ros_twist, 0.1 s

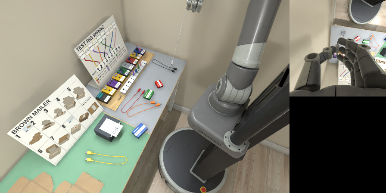R 486 -355 1279, 0 0 -100, -32 95 0, 7, tips 0 -17 176, 30 9 177, 0 14 179, -30 9 177. Base. Camera 64 595 1777, 37 -44 -82, -76 -65 0

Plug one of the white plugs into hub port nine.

twist: {linear: {x: 0.000, y: 0.000, z: 0.000}, angular: {x: 0.00, y: 0.00, z: 0.00}}
gripper: {position: 0.000}
thumb: {thumb_x: 0.000, thumb_y: 0.000, thumb_z: 0.000}
index: {index_x: 0.000, index_y: 0.000, index_z: 0.000}
middle: {middle_x: 0.000, middle_y: 0.000, middle_z: 0.000}
ring: {ring_x: 0.000, ring_y: 0.000, ring_z: 0.000}
cmd_vel: {linear: {x: 0.000, y: 0.000}, angular: {z: 0.00}}
